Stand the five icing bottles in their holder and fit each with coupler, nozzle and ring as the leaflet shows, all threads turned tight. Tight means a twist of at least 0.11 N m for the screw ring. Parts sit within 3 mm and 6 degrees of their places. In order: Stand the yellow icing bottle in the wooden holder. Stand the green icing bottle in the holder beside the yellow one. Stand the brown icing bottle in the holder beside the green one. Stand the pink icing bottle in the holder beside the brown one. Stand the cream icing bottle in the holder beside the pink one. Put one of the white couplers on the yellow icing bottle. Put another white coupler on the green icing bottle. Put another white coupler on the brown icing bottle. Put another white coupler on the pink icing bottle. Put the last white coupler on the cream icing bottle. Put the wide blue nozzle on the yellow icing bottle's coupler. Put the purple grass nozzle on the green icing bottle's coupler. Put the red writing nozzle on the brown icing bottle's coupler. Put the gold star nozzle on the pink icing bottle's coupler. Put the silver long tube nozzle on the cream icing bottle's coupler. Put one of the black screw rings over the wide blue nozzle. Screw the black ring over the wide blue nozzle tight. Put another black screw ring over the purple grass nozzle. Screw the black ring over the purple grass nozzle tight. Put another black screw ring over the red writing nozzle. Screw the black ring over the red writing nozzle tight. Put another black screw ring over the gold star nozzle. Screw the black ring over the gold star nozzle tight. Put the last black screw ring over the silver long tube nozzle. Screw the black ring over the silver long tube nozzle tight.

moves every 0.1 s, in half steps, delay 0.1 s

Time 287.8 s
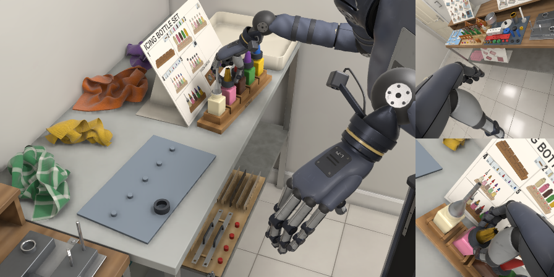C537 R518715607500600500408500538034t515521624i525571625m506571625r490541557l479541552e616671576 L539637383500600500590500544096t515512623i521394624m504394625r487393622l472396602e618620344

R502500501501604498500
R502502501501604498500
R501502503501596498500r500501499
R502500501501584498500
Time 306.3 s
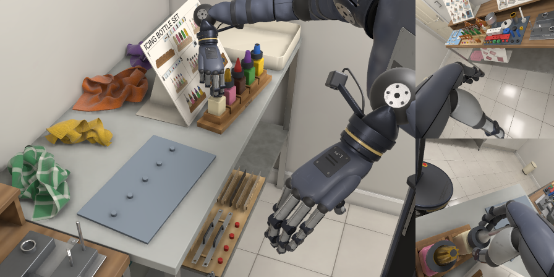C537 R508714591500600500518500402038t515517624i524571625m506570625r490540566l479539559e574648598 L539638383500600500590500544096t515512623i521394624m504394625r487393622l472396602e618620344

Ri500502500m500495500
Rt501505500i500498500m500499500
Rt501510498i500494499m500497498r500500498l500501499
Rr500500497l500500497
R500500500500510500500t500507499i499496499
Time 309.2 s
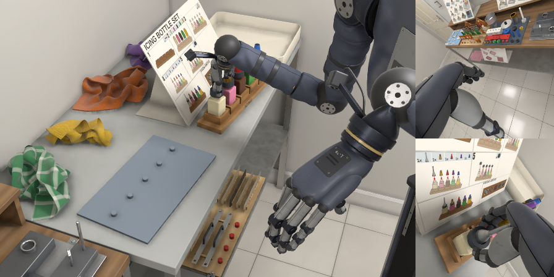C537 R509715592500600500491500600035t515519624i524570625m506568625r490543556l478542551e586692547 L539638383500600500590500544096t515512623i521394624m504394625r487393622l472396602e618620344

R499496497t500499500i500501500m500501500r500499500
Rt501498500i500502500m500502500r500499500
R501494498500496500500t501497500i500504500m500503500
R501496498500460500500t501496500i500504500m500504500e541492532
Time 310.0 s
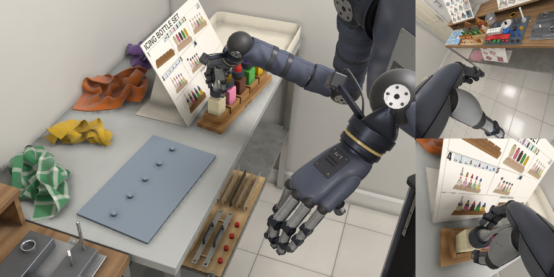C537 R509714591501600500436500577049t515514624i524578625m506578625r490540560l478541553e603685562 L539637383500600500590500544096t515512623i521394624m504394625r487393622l472396602e618620344

R499500502497390501500m501500500r500500502
R499498502497394501500r500500502l500500502
R500498500499396502500r500500502e509412592
R499498502499398502500r500500502
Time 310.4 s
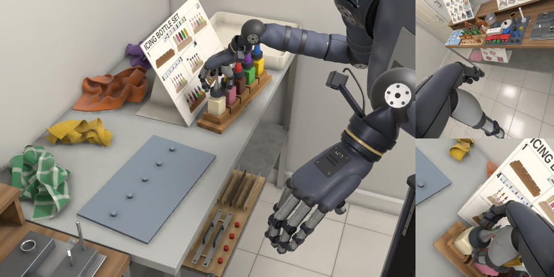C537 R509714591501600500400501508048t515515624i524578625m507578625r490541563l478540557e611667584 L539638383500600500590500544096t515512623i521394624m504394625r487393622l472396602e618620344

R499498502497398501500r500500502l500500502e459442559
R499500502497396501500r500500502
R497502501497392501500
R496502500499392502500l501499501
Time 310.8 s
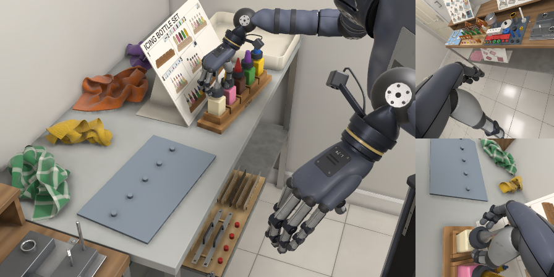C537 R509714592501600500423501436048t515515624i524578625m507578625r490541565l478540559e599656594 L539637383500600500590500544096t515512623i521394624m504394625r487393622l472396602e619620344

R496502500499392502500
R498502499500392500500
R499500497500394500500
R500500500500424500500
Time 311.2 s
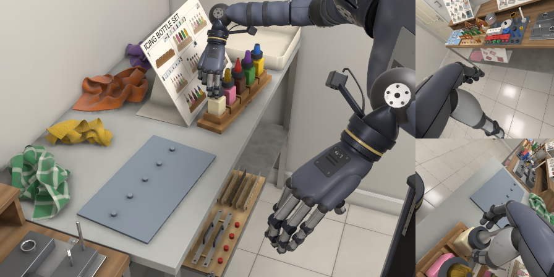C537 R509715591500600500494500400048t515515624i524578625m507578625r490540566l479539560e578650598 L539637383500600500590500544096t515512623i521394624m504394625r487393622l472396602e619620344

R499500502500468500500
R502500501
hold
hold
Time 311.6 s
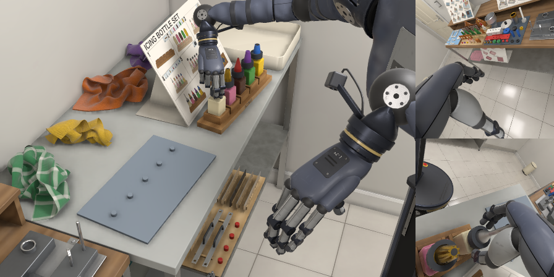C537 R509715592500600500518500402048t515515624i524578625m507578625r490540566l479539560e574649598 L539638383500600500590500544096t515512623i521394624m504394625r487393622l472396602e619620344

hold
Rt500505500i500495500m500495500
hold
Rm500495500
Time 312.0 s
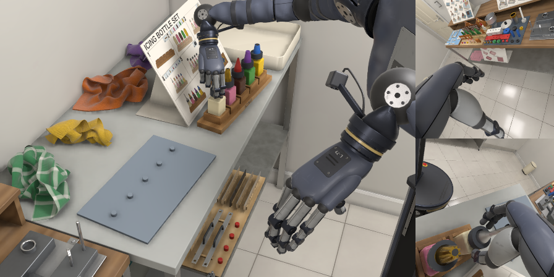C537 R509715592500600500518500402044t515517624i524576625m507576625r490540566l479539560e574649598 L539638383500600500590500544096t515512623i521394624m504394625r487393622l472396602e619620344

Rt500504500i500495500m500495500
Rt500499500i500495500m500495500
Ri499500500m500495500
Rt500504499i499499499m500499499
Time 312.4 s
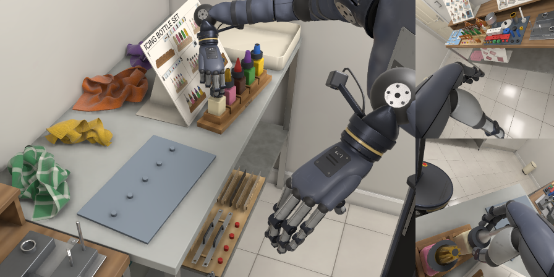C537 R509715592500600500518500402038t515518624i524572625m507570625r490540566l479539560e574649598 L539637383500600500590500544096t515512623i521394624m504394625r487393622l472396602e619620344

Rt501512498i499498499m500498499r500500498l500500498
Rt501514498i500495499m499497498r500500497
Rt501510499l501500497
R501500498500512500500r500500497
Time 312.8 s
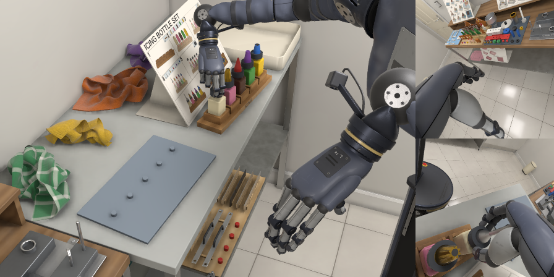C537 R509715592500600500518500402036t515521624i524572625m506571625r491540564l479539558e574649598 L539638383500600500590500544096t515512623i521394624m504394625r487393622l472396602e619620344

R501500498500552500500r500500497l501501497
R500500500500590500500m500496499e583528495
R502500501500606500500t501511498i499495499r499500497l500500498
R502502501500608500500t501513498i499494499m500495499l500500498
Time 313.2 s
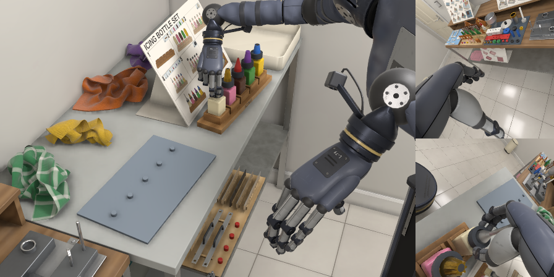C537 R508715592500600500472500404036t515520624i524572625m506570625r491540560l479540555e589654597 L539638383500600500590500544096t515512623i521394624m504394625r487393622l472396602e618620344

R501502503500608500500t502514497i499493499m500494499r500501497l500500498
R501500503502608501500l500501498
R502500501502606501500r500501498l500501498e576544453
R502502501501604503500m500494498r499501498e558562437
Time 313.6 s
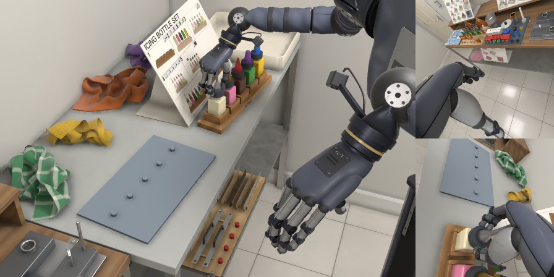C537 R509715592501600500412501453035t515521624i524572625m506571625r491541558l479540552e607661590 L539638383500600500590500544096t515512623i521394624m504394625r487393622l472396602e618620344

R500502500501604503500l500501499
R501502498500604500500e511576417
R500502500500606500500r500502499
R500502500501608498500
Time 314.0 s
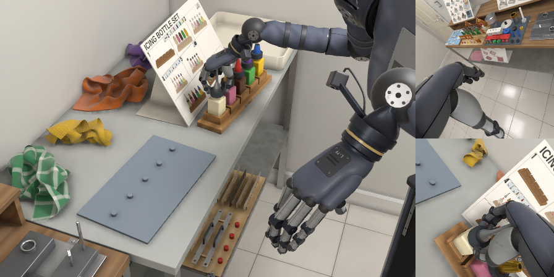C537 R509715592500600499404500529035t515521624i524572625m506570625r490542556l478541551e610677572 L539637383500600500590500544096t515512623i521394624m504394625r487393622l472396602e618620344

R501502498501608498500
R501502498501608498500
R501502498501608498500e409542427
R501502498501602498500
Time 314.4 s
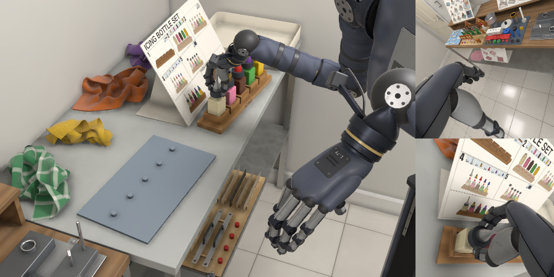C537 R509715592499600499454500589035t515521624i524572625m506570625r490543556l478542551e595690553 L539638382500600500590500544096t515512623i521394624m504394625r487393622l472396602e618620344

R500500500501564498500
hold
Rt502511498m500495499
R503500499501500498500t501509499i499495499m500497499
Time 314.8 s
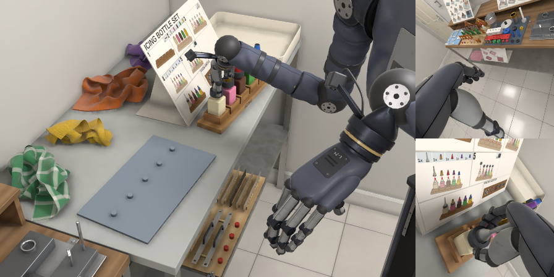C537 R509715592500600500491500600035t515521624i524572625m506570625r490543556l478542551e587692548 L539638382500600500590500544096t515512623i521394624m504394625r487393622l472396602e618620344

hold
hold
R498498499t501507499i499496499m500497499
Rt500502500i500499500m500499500
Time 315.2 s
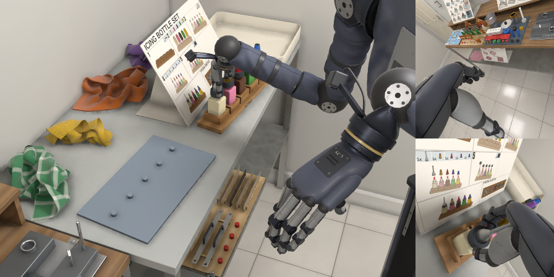C537 R510715592500600500491500600036t515520624i524572625m506570625r490543556l478542551e587692548 L539638383500600500590500544096t515512623i521394624m504394625r487393622l472396602e618620344

R500496500t500499500i500501500m500501500
R501494498500492500500t500498500i500502500m500502500
R501496498500456500500t500497500i500503500m500504500e544490532
R500498500500418500500t500496500i500504500m500504500
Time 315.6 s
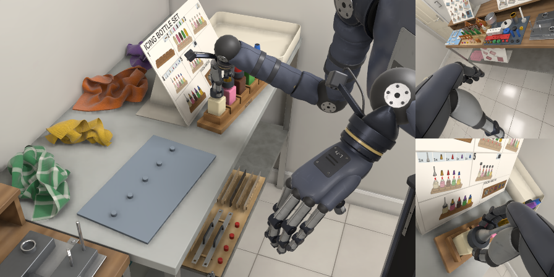C537 R509714592500600500485500599040t515519624i524574625m506572625r490543556l478542551e590691551 L539638383500600500590500544096t515512623i521394624m504394625r487393622l472396602e618620344

R502498501498398499500t500497500
R501498503497394501500m500503500r500498502l500499502e587444587
R499498502499394502500i500501500r500499504l501497503
R499500502499394502500m500502500r500498507l500498505
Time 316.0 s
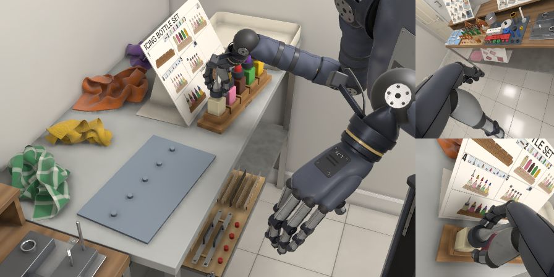C537 R510714592501600500422501563047t515515624i524577625m506576625r490542557l478541552e608680569 L539637383500600500590500544096t515512623i521394624m504394625r487393622l472396602e618620344

R498500499499392502500l500499503
R499498502497394501500r500499503l500500502e508404597
R499498502497396501500r500500502l501500502
R498498503497398501500r500500502e459442559
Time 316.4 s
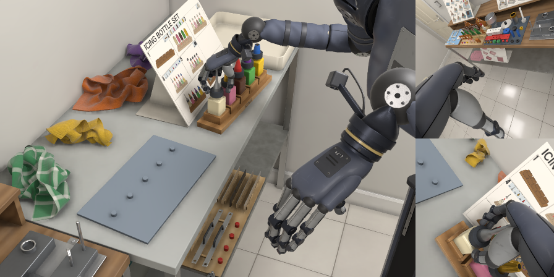C537 R510714592502600501401502488048t515515624i524577625m506578625r490541562l478539556e610661589 L539638383500600500590500544096t515512623i521394624m504394625r487393622l472396602e619620344

R497500501499398502500
R496500500499396502500r500500502l500500502
R496502500497394501500
R498502499497394501500l500500502
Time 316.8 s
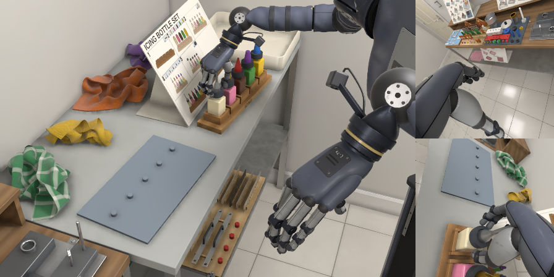C537 R509715592501600501437501422048t515515624i524577625m506578625r490541565l479539558e594654597 L539637383500600500590500544096t515512623i521394624m504394625r487393622l472396602e618620344

R498502499500394500500r500499501
R498502499500400500500
R500500500500434500500
hold
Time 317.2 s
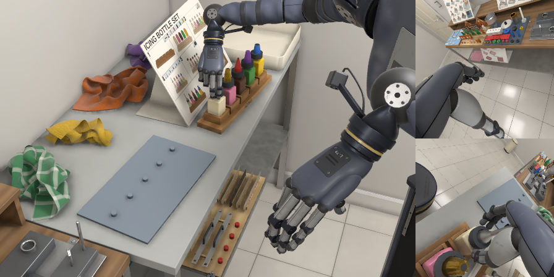C537 R509715592500600500506500400048t515515624i524577625m506578625r490540566l479539560e576649599 L539637383500600500590500544096t515512623i521394624m504394625r487393622l472396602e619620344

hold
R503498499500500500500
Rt500504500i500497500m500496500
Rt500505500i500495500m500495500
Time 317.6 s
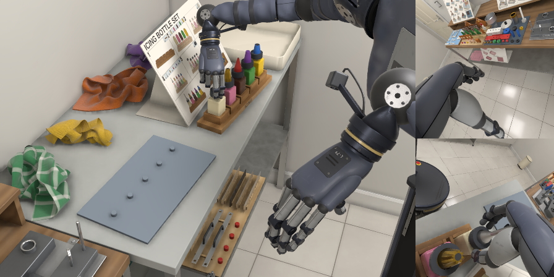C537 R509715592500600500511500401048t515515624i524577625m506578625r490540566l479539560e576649599 L539637383500600500590500544096t515512623i521394624m504394625r487393622l472396602e618620344

Rt500505500m500495500
Rt500505500i500495500m500495500
Rt500499500i500495500m500495500
Rt500499500i499500500m500495500
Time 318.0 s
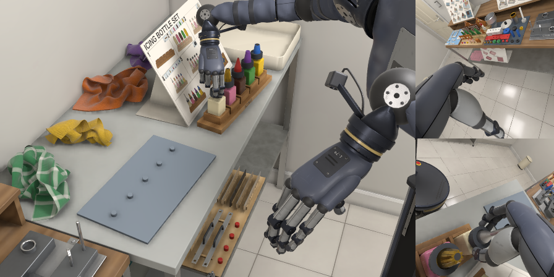C537 R509715592500600500511500401038t515519625i524572625m506572626r490540566l479539560e576649599 L539638383500600500590500544096t515512623i521394624m504394625r487393622l472396602e618620344

Rt500508499i499497500m500497499r500500499l500500499
Rt501519497i499495499m500495498r500500497l501500497
R499502502500506500500t502522495i499491498m500494497
R500502500500538500500t501516496i499493498r500500497
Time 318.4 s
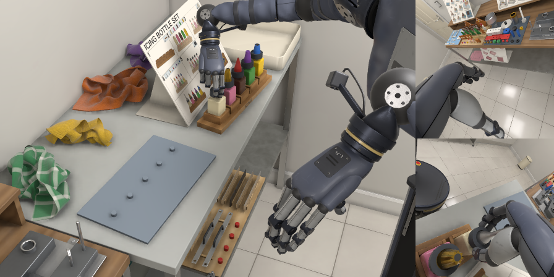C537 R509715592500600500511500401036t515521625i524572626m506571626r490540564l479539558e576649599 L539638383500600500590500544096t515512623i521394624m504394625r487393622l472396602e618620344

R501502498500578500500i499492498r500500497l501500497e573522496
R501502498500600500500t501515497i499491498
R502500501500604500500t502518496i499491498m500492498r500500497
R501500503500604500500t503521495i499490498m500491497r500500497l500500498
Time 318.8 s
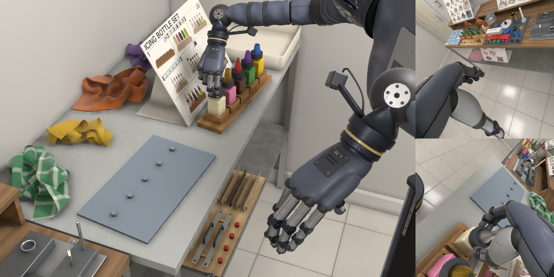C537 R509715591501600500455500411035t514521624i524571625m506571625r490540561l479539555e594654596 L539637383500600500590500544096t515512623i521394624m504394625r487393622l472396602e618620344

R499502502502604501500l500500498
R500500500502602501500r500501497l500501498e575536459
R500500500502600501500m499491497e560554445
R499502502501600503500
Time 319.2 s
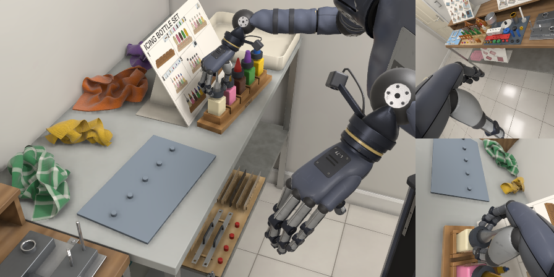C537 R509715592501600500406501467035t515521624i524571625m507571625r491540558l479540553e609662588 L539638382500600500590500544096t515512623i521394624m504394625r487393622l472396602e619620344

R499500502502602501500r499501499l500501499e520574423
R502500501500604500500
R499502502500604500500
R500502500500604500500r500502499l500501499
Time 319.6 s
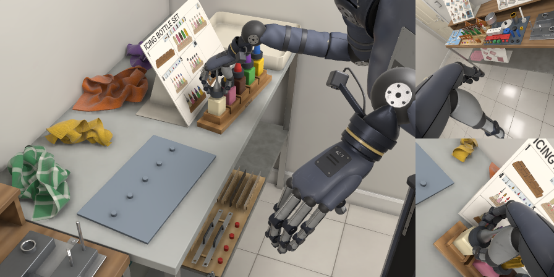C537 R509715592500600499409500541035t516521624i524571625m506571625r490541557l479541552e609679570 L539637383500600500590500544096t515512623i521394624m504394625r487393622l472396602e618620344

R502502501501604498500
R502502501501594498500
R502500501501582498500
R502500501501568498500
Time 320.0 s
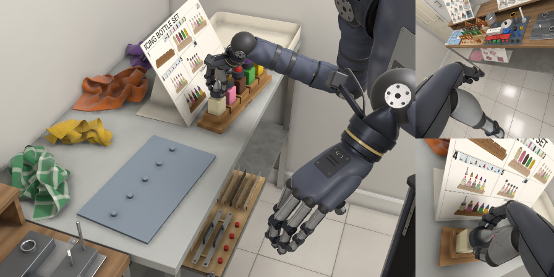C537 R509715592499600499459500591035t514521624i524571625m506571625r490543556l478542551e594690552 L539638382500600500590500544096t515512623i521394624m504394625r487393622l472396602e619620344

R502500501501554498500
R502500501501532498500
R502500501501512498500t507521495
hold
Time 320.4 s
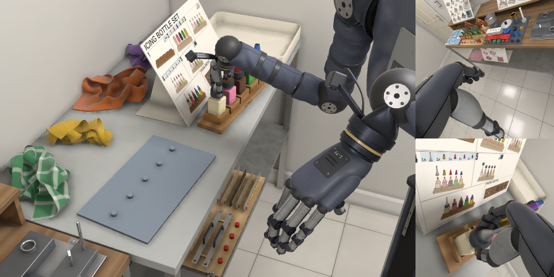C537 R509715592500600500490500600035t511522624i525571625m506572625r490543556l478542551e586692547 L539638382500600500590500544096t515512623i521394624m504394625r487393622l472396602e619620344

R502500501t509520495i497490497m500489497
Rt508517496i498491498m500491497
R502498501t503507499i499496499m500496499
Rt499500500i500501500m500501500
R501496498500502500500t499499500i500502500m500502500
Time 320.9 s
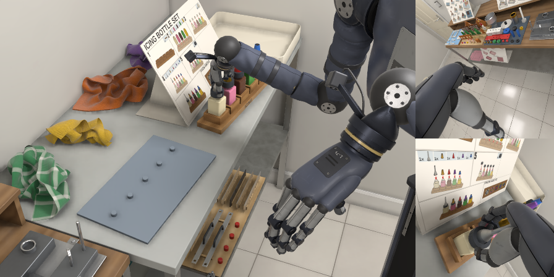C537 R509715592500600500490500600036t512520624i525571625m506571625r490543556l478542551e586692547 L539638383500600500590500544096t515512623i521394624m504394625r487393622l472396602e619620344

R501494498t500498500i500503500m500504500
Rt500496500i500504500m500504500
Rt502495500i500505500m500504500r500500503l500499503
Rt503497500i499504500r500499504
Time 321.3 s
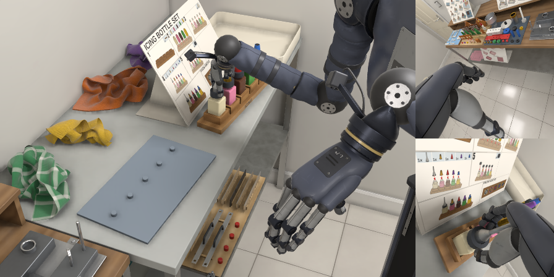C537 R510714592500600500491500600044t511517624i525576625m506576625r490543556l478541551e586692547 L539638383500600500590500544096t515512623i521394624m504394625r487393622l472396602e619620344

Ri499502500r500497505l501498506
R500498500t502499500i499502500m500502500r500498506l500499503
R500482500t501490500i500510500m500511500r500500504e495498511
R500462500t501489500i500511500m500512500r500501503l500500502e489496517
